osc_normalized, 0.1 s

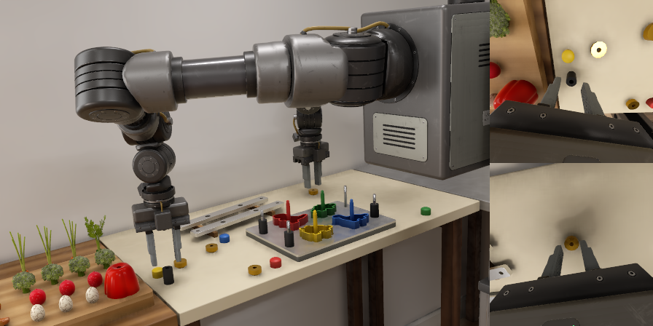R 672 -134 878, 0 0 -100, 8 -100 0, 34. L 422 470 899, 1 0 -100, -26 -96 -1, 40. Base. Camera -558 850 1347, 83 -50 -24, -53 -84 -8

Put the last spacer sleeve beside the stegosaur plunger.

[0.000, 0.000, 0.000, 0.000, 0.000, 0.000, 0.39, 0.001, 0.001, -0.051, 0.000, 0.000, 0.000, 0.28, 0.000, 0.000, 0.000]
